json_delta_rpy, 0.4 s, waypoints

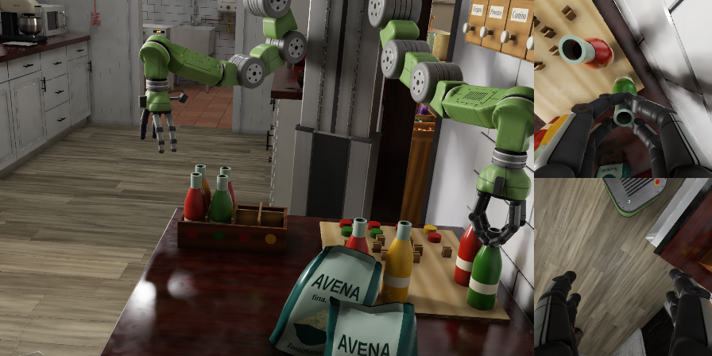R 419 -349 165, 0 0 -100, 49 87 0, 126, tips 18 -74 147, 18 74 147, -18 74 147, -18 -74 147. L 529 582 162, 0 0 -100, 15 99 0, 0, tips 19 6 145, 18 -4 145, -18 -5 145, -18 5 145. Base. Camera 1609 632 604, -84 -43 -33, -48 88 6

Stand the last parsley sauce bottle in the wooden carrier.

{"right": {"position": {"x": 0.0, "y": -0.2, "z": -0.1}, "rotation": {"roll": 0.1, "pitch": 0.0, "yaw": 0.0}, "index": {"index_x": 0.0, "index_y": -0.1, "index_z": 0.0}, "middle": {"middle_x": 0.0, "middle_y": -0.1, "middle_z": 0.0}}, "left": {"position": {"x": -0.6, "y": -1.6, "z": 4.8}, "thumb": {"thumb_x": -0.2, "thumb_y": -20.8, "thumb_z": -12.4}, "index": {"index_x": 0.0, "index_y": 30.8, "index_z": -20.9}, "middle": {"middle_x": 0.0, "middle_y": 30.6, "middle_z": -20.8}, "ring": {"ring_x": 0.0, "ring_y": -31.8, "ring_z": -21.8}}}
